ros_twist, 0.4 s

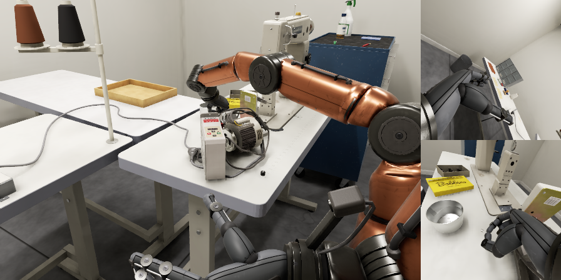R 226 -824 58, 10 -50 -86, -99 -3 -10, 0, tips 15 30 90, 16 43 92, 5 38 54, -8 35 49. L 492 -1 244, 52 -83 17, -84 -47 28, 81, tips 13 10 103, 18 -89 104, 3 -89 105, -11 -90 102. Camera 524 257 471, -23 -88 -42, -97 25 1

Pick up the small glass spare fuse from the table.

right_twist: {linear: {x: 0.001, y: 0.000, z: 0.018}, angular: {x: 0.00, y: 0.00, z: 0.00}}
right_gripper: {position: 0.000}
right_thumb: {thumb_x: 0.000, thumb_y: 0.000, thumb_z: 0.000}
right_index: {index_x: 0.000, index_y: 0.000, index_z: 0.000}
right_middle: {middle_x: 0.000, middle_y: 0.000, middle_z: 0.000}
right_ring: {ring_x: 0.000, ring_y: 0.000, ring_z: 0.000}
left_twist: {linear: {x: 0.000, y: 0.000, z: 0.000}, angular: {x: 0.00, y: 0.00, z: 0.00}}
left_gripper: {position: 0.081}
left_thumb: {thumb_x: 0.000, thumb_y: 0.000, thumb_z: 0.000}
left_index: {index_x: 0.000, index_y: 0.000, index_z: 0.000}
left_middle: {middle_x: 0.000, middle_y: 0.000, middle_z: 0.000}
left_ring: {ring_x: 0.000, ring_y: 0.000, ring_z: 0.000}
